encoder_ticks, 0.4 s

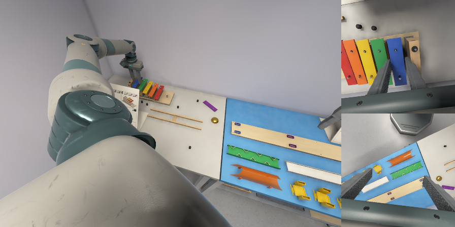R joints 112 31 -89 111 -68 95 -99, 511 -106 1268, 0 0 -100, 0 100 0, 128. L joints 50 80 -75 53 100 -66 3, 413 841 891, 0 0 -100, -55 84 0, 36. Torso joints 831. Base. Head 51 52. Camera 102 61 1548, 38 47 -80, 78 -63 0
3319,2406,1039,3316,1272,3126,924,128,2615,2957,1190,2651,3188,1298,2086,36,831,0,0,2048,2627,2645

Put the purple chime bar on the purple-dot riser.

3318,2406,1039,3316,1272,3126,923,128,2656,2976,1208,2750,3130,1253,2229,36,831,0,0,2048,2627,2645
